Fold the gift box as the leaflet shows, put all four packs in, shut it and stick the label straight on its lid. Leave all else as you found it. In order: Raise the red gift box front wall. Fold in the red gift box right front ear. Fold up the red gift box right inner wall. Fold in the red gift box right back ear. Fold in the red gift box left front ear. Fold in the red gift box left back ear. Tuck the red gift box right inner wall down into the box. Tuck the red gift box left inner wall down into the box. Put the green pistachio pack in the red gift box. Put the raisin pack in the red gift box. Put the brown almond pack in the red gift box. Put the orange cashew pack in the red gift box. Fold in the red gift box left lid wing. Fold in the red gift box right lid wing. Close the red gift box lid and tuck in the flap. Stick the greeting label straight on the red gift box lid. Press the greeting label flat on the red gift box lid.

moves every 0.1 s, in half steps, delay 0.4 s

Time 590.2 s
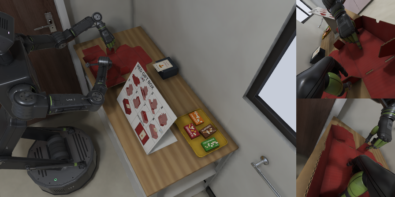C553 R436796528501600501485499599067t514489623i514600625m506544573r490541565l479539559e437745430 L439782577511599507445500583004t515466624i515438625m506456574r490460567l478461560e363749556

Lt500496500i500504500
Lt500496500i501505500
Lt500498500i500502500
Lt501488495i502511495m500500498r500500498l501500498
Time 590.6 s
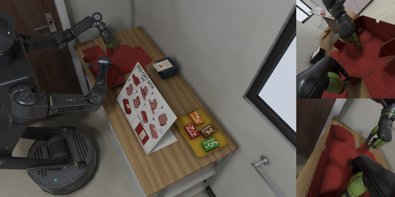C553 R436796528501600501485499599067t514489623i514600625m506544573r490541565l479539559e437745430 L439782577511599507445500583000t515462624i516443625m506456574r490460567l478461560e363749556

Lt503477489i504521489m500500497r500500497l501500497
Lt504471485i506527485m500500497
Lm500500497r500500497l501500497
Lt503473487m500500497r500500497
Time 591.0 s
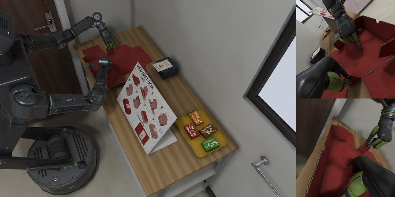C553 R436796528501600501485499599067t514489623i514600625m506544573r490541565l479539559e437745430 L439782577512599507445500583000t515460625i516445626m506456574r490460566l478461560e363749556

Lm500500497r500500497l501500498
Lm500500497r500500497l500500498
hold
Lm500500497r500499497l500500498
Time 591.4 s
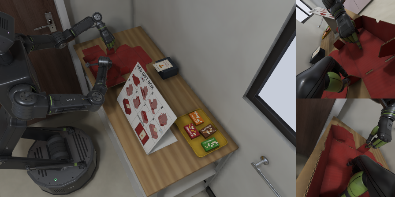C553 R436796528501600501485499599068t514489623i514600625m506544573r490541565l479539559e437745430 L439782577511599507445500583000t515458624i516446625m506456570r490460563l479461556e363749556

hold
Lm500500497r500499498l500499498
L499496502
Lm500499498r499499498
hold
Lr500499499l500499499
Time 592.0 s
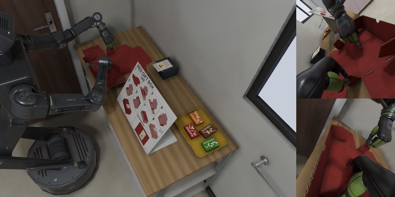C553 R436796528501600501485499599068t514489623i514600625m506544573r490541565l479539559e437745430 L439782577512599507445500583000t515458624i516446625m506456565r490459558l479461553e363749556

hold
L500496500501500498500
L494496495506500492500
L485494490510500488500
L477494487510500485500
L476496486511500483500
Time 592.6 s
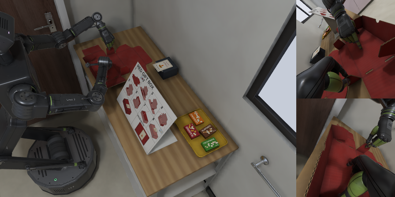C553 R436796528501600501485499599068t514489623i514600625m506544573r490541565l479539559e437745430 L439782577512599507445500583000t515458624i516446625m507455563r490458556l478459551e363749556

L476498486511500483500
L477500484511500483500
R502522494 L477500484510500485500
L477502484510500488500
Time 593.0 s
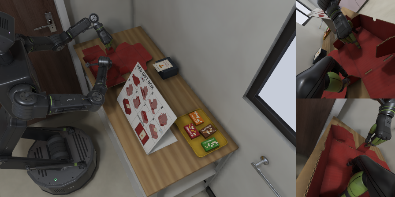C553 R436796528501600501485499599068t514489623i515600625m506544573r490541565l479539559e437745430 L436781576522597514445500583000t515458624i516446625m507455563r490458556l478459551e353757555

L478506482510502488500
L478508482508502486500
L478510482507502488500
L477514484509500489500t505474487m500500499r499499499l500499500
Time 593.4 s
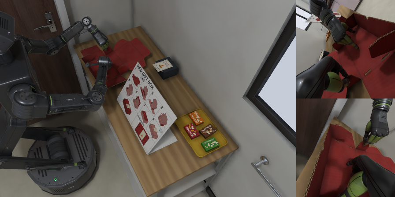C553 R435796529501600501484499599068t514489623i516601625m506544573r490541565l479539559e437745430 L432781574534591522444500583000t515458624i516446625m507455563r490458556l478459551e343764553

L479518485509500489500
L479520485508502491500
L479524485508502491500
L483526486506500492500
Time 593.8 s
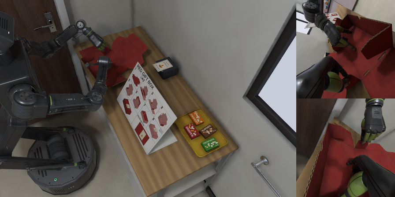C553 R435796529501600501484499599068t514489623i517602625m506544573r490541565l479539559e437745431 L428781571544585529444500583000t514457624i516446625m507455563r490458556l478459551e334769550

L489522491503500497500
hold
hold
L494516498503494500500e492514481
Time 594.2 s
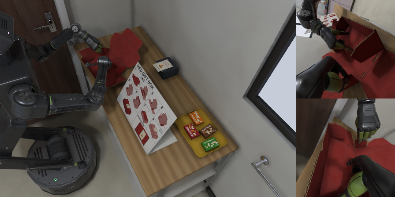C553 R435796528501600501484500599068t513490623i516602625m506544573r490541565l479539559e437745431 L424783569552578535444500583000t514457623i516446625m507455563r490457556l478458551e326773546

L488520498505488494500
L488522496505492494500
L489522494505498497500
L491522492504500498500
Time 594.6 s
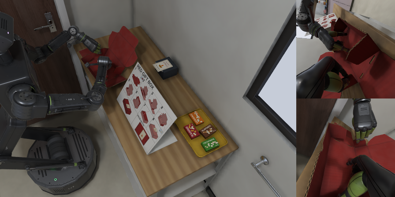C553 R435796528501600500484500599068t513490623i516603625m506544573r490541565l479539559e437745431 L423783569554576536444500583000t514457623i516446625m507455563r490457556l478458551e324775544

L491522492503500497500t507475488
L491522492503500497500
L492520494503500500500
L495516496
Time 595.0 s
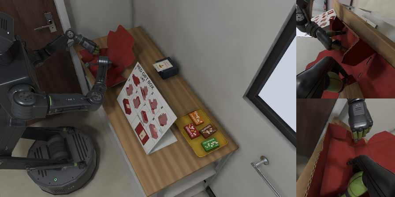C553 R435796528501600500484500599068t513490624i516603625m506544573r490541565l479539559e437745431 L421785568557570543440500580000t514457623i516446625m507455563r490457556l478458551e319777539

hold
hold
R507512495
R505502494
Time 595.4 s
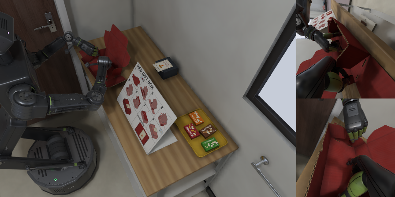C553 R435796528501600500484500599068t513490623i516603625m506544573r490541565l479539559e437745431 L419787567559567544440500580000t515457623i516446625m507455563r490457556l478458551e316779537

R505494497
R503482497497498500500
R496456499500480500500t501500500
R487432503502460501500t501499500i500501500m500500501r500500501
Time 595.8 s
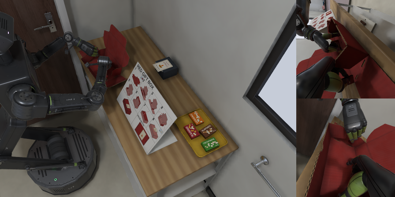C553 R435795528501600499484501599067t514491624i516603625m506544573r490541565l479539559e437744431 L419787567559567544440500580000t515457623i516446625m507455563r490457556l478458551e316779536

R482426501502452501500i500501500
R474430497502454501500
R456452478500472500500
R439476458e518498468
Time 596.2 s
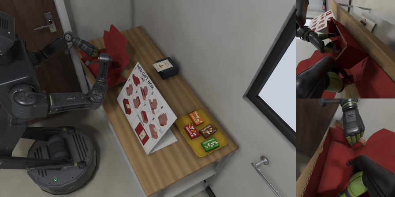C553 R434787528500600499470501595066t515492624i515602625m506544573r490541565l479539559e438740432 L419787567559567544440500580000t515457624i516446625m507455563r490457556l478458551e316779536

R432494450
R432504450
R436516456499500502500
R443526462
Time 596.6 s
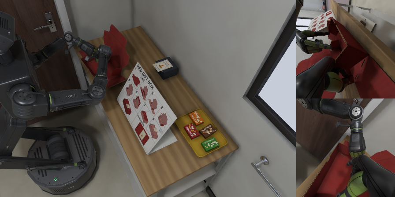C553 R425777524501600500450500586067t515491624i515602625m506544574r490541566l479539559e440737431 L419787567559567544440500580000t515457624i516446625m507455563r490457556l478458551e316779536

R465534477
R488540490
R507524503
R521506512
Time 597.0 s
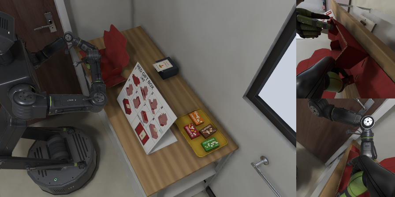C553 R411780515501600500450500587067t515491624i515602625m506544574r490541566l479539559e441741424 L419787567559567544440500580000t515457624i516446625m507455563r490457556l478458551e316779536

R527496517
R527496517
R526498516
R521498512
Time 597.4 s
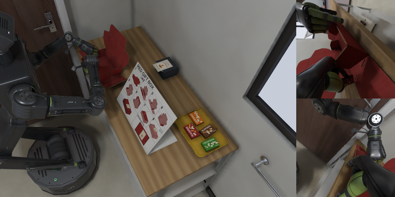C553 R412785516500600500450500587067t515491624i515602625m506544574r490541566l479539559e440744424 L419787567559567544440500580000t515457624i516446625m507455563r490457556l478458551e316779536

R518496509
R517496508
R509498505i499500500
hold
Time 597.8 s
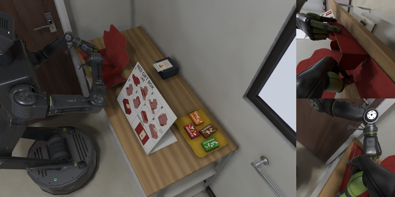C553 R417785519500600500450500586067t515491624i516602625m506544574r490541566l479539559e440743426 L419787567559567544440500580000t515457624i516446625m507455563r490457556l478458551e316779536

hold
Ri498501499
L500510497
Ri498502499 L495512496500496500500t507474487
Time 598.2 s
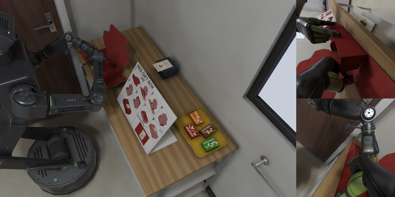C553 R419785520500600500450500586066t515491624i516601625m506544574r490541566l479539559e439742427 L419787567559567544440500580000t515457624i516446625m507455563r490457556l478458551e316779536

L492516494501494498500
Ri499505498 L491518492500494500500
Ri499505498 L491516495
Ri499505498 L492518494
Ri499506498 L492516494
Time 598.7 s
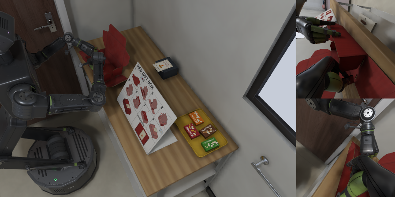C553 R419785520500600500450500586065t515491624i515599626m506544574r490541566l479539559e439742427 L418788567559566546438501579000t515457624i516446625m507455563r490457556l478458551e314780535

L494514495
Ri499506498
Ri499504498 L498512496
hold
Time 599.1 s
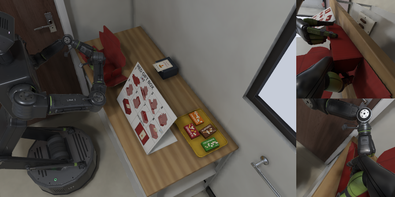C553 R419785520500600500450500586065t515491624i515600626m506544574r490541566l479539559e439742427 L417790566559566547437501578000t515457624i516446625m507455562r490457556l478458551e313780533

hold
L497510497500500503500
hold
Ri500503499
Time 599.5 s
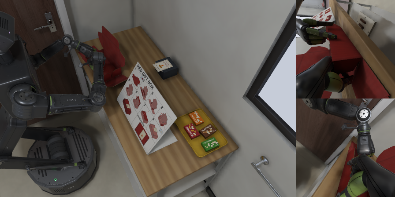C553 R419785520500600500450500586067t515491624i515602625m506544574r490541566l479539559e439742427 L417790566559566547437501578000t515457624i516446625m507455563r490457556l478458551e313780533

R500494490502504501500
R499484463502512501500
R503474438506524505500
R521470432516538513500i500499500e523512395
R537470435525548517500
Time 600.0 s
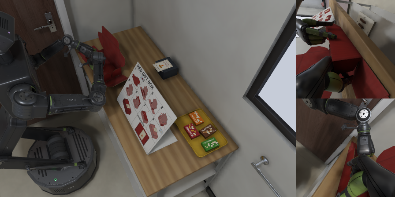C553 R419784520500600500451500587067t515491624i515603625m506544574r490541566l479539559e440742426 L417790566559566548437500577000t515457624i516446625m507455563r490457556l478458551e313780533

R543472437528552520500
R543472437528552520500
R543474440528552520500i500504499
R537476448525546517500
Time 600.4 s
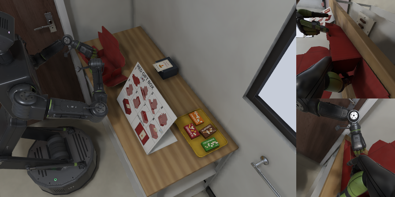C553 R424779507494599512476487596065t515491624i515599626m506544574r490541566l479539559e444745405 L417790566559566547437500578000t516457624i516446625m507455563r490457556l478458551e313780533

R519486469512526510500
L497512497
R499500502500500500500
hold
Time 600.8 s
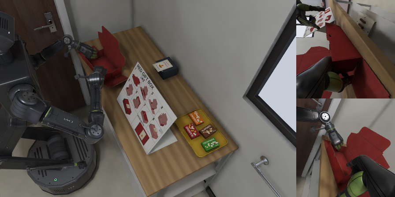C553 R433773495490593535516467593066t515491624i515601625m506544574r490541566l479539559e438751382 L417790566559566548437500578000t516457624i516446625m507455563r490457556l478458551e312780533

hold
hold
Ri501501500m500500507r500499502l500500501
Rt500498500i504502500m499507527r500496515l501497507
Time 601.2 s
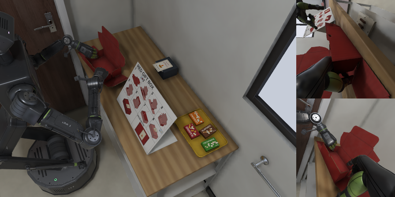C553 R433772494490592537520466592066t515491624i515602625m506544574r490541566l479539559e438752380 L417790566559566548437500577000t516457624i516446625m507455563r490457556l478458551e312780532

Rt500497499i505503499m498533545r498513543l500504531
Rt500497499i505503499m498556541r496546553l496531547
Rm499549522r497561537l493563535
Rm499532505r499548513l493560511
Rm500514500r501522500
Rr501513498l499511495
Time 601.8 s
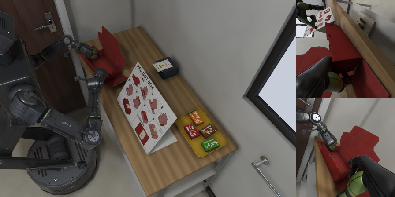C553 R433772494490593537520466592078t515489623i519603625m505561613r489542598l479537581e438752380 L417790566559566548437500577000t516457624i516446625m507455563r490457556l478458551e312780532

Rl500504498
hold
R508500491503510500500t500515502i500492500m500489500r500489500l500491504
R521504471509534495500t500516502i500491500m500488500l500491505
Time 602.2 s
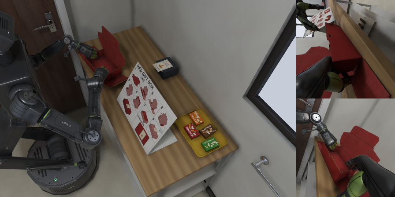C553 R433772494490593537519466592096t515488623i521602625m504605626r488600623l472602604e438752380 L417790566559566548437500577000t516457624i516446625m507455563r490457556l478458551e312780532

R532506454515552491500t500514501i500490500m500489500r500489500
R536506449516556490500t500509499i500491499m500488499r500489500l501492503
R537506450516556490500t500509500i500490500m500488500r500489500l501489502
R536506452516558490500t500511500i500489500m500488500r500489500
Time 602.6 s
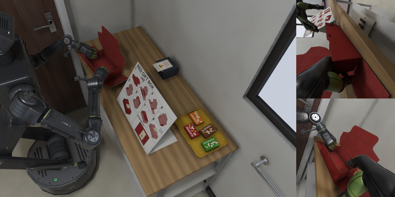C553 R435773492493592539525464590088t515496625i521597626m504600626r488600622l472599605e434755377 L417790566559566548437500577000t516457624i516446625m507455563r490457556l478458551e312780532

R535512456516556490500t500504500i500495500m500494500r500490500l500494500
R535522464513550490500t500502500i500495500m500495500r500495500l500495500
R531540474512540489500t500502500i500496500m500496500r500497500e427546505
R526562487510528488500l500497500e431538506
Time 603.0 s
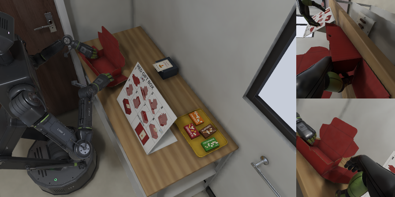C553 R444774481518587546555452568060t515510625i521584626m504585625r488585622l473586609e419768369 L417790566559566548437500577000t516457624i516446625m507455563r490457556l478458551e313780532

R513566506510512490500t500501500i500499500m500499500
R497544526511496496500t500507499i500495499m500498500
R490522541511486499500t500502500i500498500m500499500
R494510546511480499500i500501500
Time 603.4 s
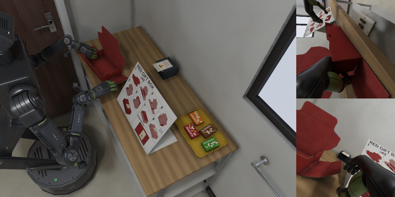C553 R452781474541580545570441541049t515514625i521578626m504578625r488578622l473580609e402778370 L417790566559566548437500577000t516457624i516446625m507455563r490457556l478458551e313780533

R501504547511478499500
R504502547510478500500t500499500
R505500545507478501500i500501500
R506500541504482501500
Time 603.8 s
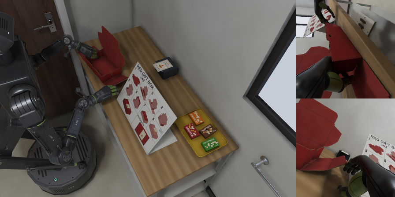C553 R451790480541575552566436539042t515518624i521575625m504576625r488578622l473579609e399781373 L417790566559566548437500577000t516457624i516446625m507455563r490457556l478458551e313780533

R505500538503486503500i501501500
R503500538503486503500
R502498530502488501500
R500498516
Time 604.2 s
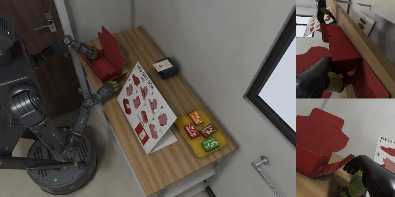C553 R452790491532571563559433545045t515517625i521577625m504576625r488578622l473579609e405779377 L417790566559566548437500577000t516457624i516446625m507455563r490457556l478458551e313780533

hold
hold
Ri500499500
R496490505497502497500
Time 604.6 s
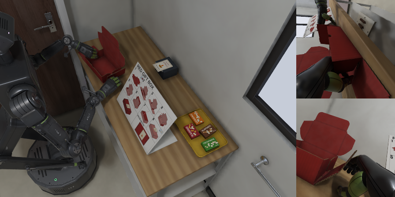C553 R453790498525570567556433549045t515517625i521577625m504576625r488578622l473579609e410778381 L417790566559566548437500577000t516457624i516446625m507455563r490457556l478458551e313780533

R493474515493508492500e513496518
R488462524489510488500e519494531
R487460528486508486500i500501500 Lt506475488
R486462533484502487500
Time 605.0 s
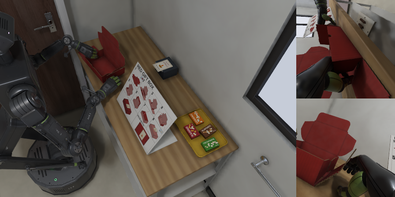C553 R453790499526570566556433549045t515517625i521577625m504576625r488578622l473579609e411778381 L417790566559566548437500577000t516457624i516446625m507455563r490457556l478458551e313780533

R485468534484500487500
R483474537483494489500i500502500
R481478539483486492500
R484486536484474495500i500503500
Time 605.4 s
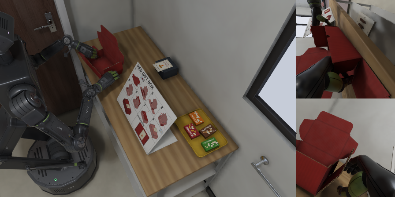C553 R451782504535574558553433553044t515517625i521575625m504576625r488578622l473579609e415776389 L417790566559565548437500577000t516458624i516446625m507455562r490457556l478458551e312780533

R488498524478460498500
R493504515473452501500
R498504512472450503500i502503501
R496506512470450502500i502504501
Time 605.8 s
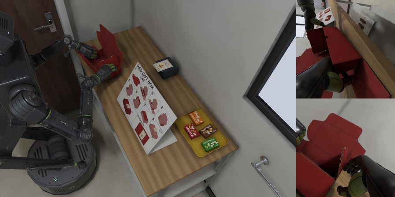C553 R448778512535578552542438566044t515517625i520576625m504576625r488578622l473579609e424771397 L417790566559566548437500577000t517458624i516446625m507455562r490457556l478458551e312780532

R496508512470450496500i502506501 Lt502475488i506528485
R496506512471454492500i502509501
R497510510472460490500i503511501
R494516511473464491500i503512502e513416557
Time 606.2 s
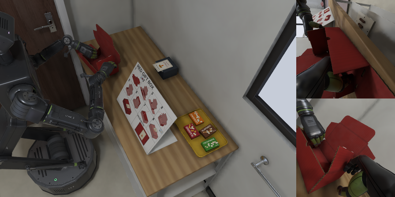C553 R446780515516589544514454588042t515517625i520572625m504576625r488578622l473579609e442748398 L417790567558565548436500577000t518458624i516446625m507455562r490457556l478458551e312780532

R490526510472462487500i504513502e499462558
R485534509467456484500i504514502e491492562
R479544506465450482500i504516502e486510566
R473550504465450482500i505518502
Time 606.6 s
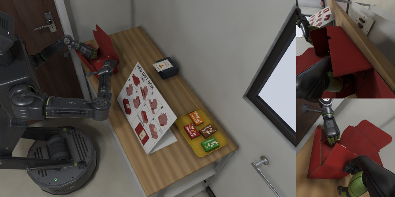C553 R447779517511595531484471594042t515517625i520571624m504576625r488578622l473579609e451722407 L417790567558565549436499577000t518458624i516446625m507455562r490457556l478458551e312780532

R478538505476466486500i504519501m501504501 Lt500474488
Ri505520501m501506502
Ri505522501m501507503
R474542500487494500500i505523501m502508503
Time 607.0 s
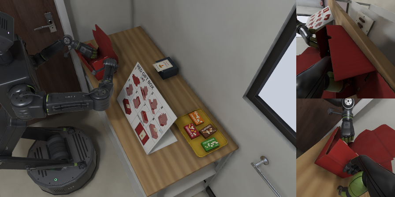C553 R447780518516597518452492587039t515517625i521570625m503572624r488578622l473579609e449720417 L417790567558565549436499577000t519458624i516446625m507455562r490457556l478458551e312780532

Ri505524500m502509503
Ri505525500m502510503 Lt499474488
Ri505526500m503511503
Ri505527499m503511503
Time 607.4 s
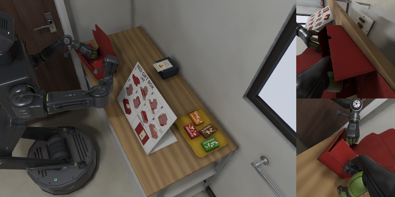C553 R447780518517597516447495585040t515517625i521571625m502572624r488578622l473579609e449720419 L417790567557565549436499577000t519459624i516446625m507455562r490457556l478458551e312780532

Rm503511503
Ri504525498m503510502 Lt498473487
Ri504525498
Ri503525498m503509502
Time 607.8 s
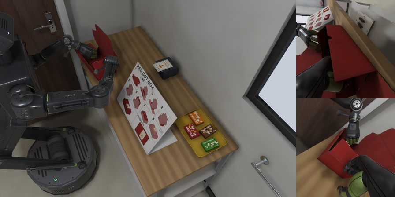C553 R447780518517597516446495584043t515517625i522574626m503575625r488578622l473579609e449720419 L416790567557565550435499576000t519460624i516446625m507455562r490457556l478458551e312780532

Ri502520499m502506502r500510500
Ri502514500r500512500
Rr500512500
Rr500512499 Lt497472487
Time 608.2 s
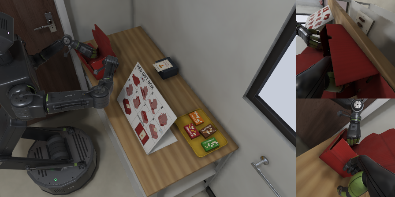C553 R447781517517597516446495584045t515517625i522576626m504577625r488578622l473579609e449720418 L416790567557565550435499576000t519460624i516447625m507455562r490457556l478458551e312780532

Rr501512499
hold
Ri501509500m501503501
Rr502512499
Lt496472487
Rm501504501r502512499
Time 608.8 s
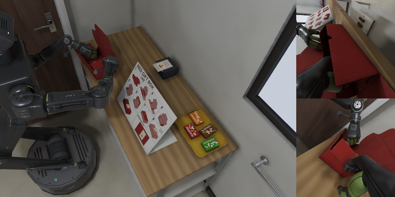C553 R447781517517597516447495584044t515517625i522576625m504577625r488585622l473579609e449720418 L416790567557565550435499576000t519460624i516447625m507455562r490457556l478458551e312780532

hold
Ri501507501m501503501
hold
R482534503i500505501m500502501r501508500 Lt495472487
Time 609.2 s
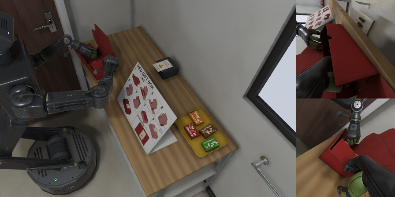C553 R446781518517597516447495584043t515517625i522574625m504575625r489584621l473579609e449720418 L416790567557566550435499576000t519460624i516447625m507455562r490457556l478458551e312780532

R484526500488498498500i500502500m500501500r500502500
R490516497i500501500r500501500
R494506495488500498500
R498496493490502500500
R499488494491500505500
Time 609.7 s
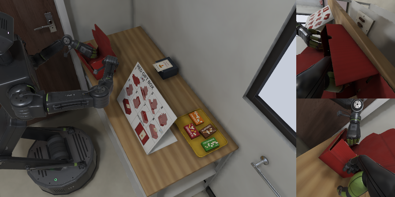C553 R446781518517597516447496585042t515517625i522573625m503574624r488584621l473579609e449720419 L416790567557566549435499576000t518460624i516446625m507455562r490457556l478458551e312780532

R498482499491500508500 Lt495473487i506529484
R491484508492500507500m500503501
R485490516496500505500m500503501
R478496521i500502500r500499500
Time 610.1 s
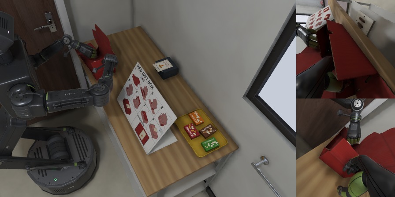C553 R446779517516598511448499585042t515517625i522574625m504573624r489584621l473579609e449718419 L416790567557566549436499577000t517459624i516446625m507455562r490457556l478458551e312780532

R477502522i501504500e492494529
R476506524i501508501m500504501e491496531
R474508526i501511501m500506501
R471510526500498497500i501514502r500502501
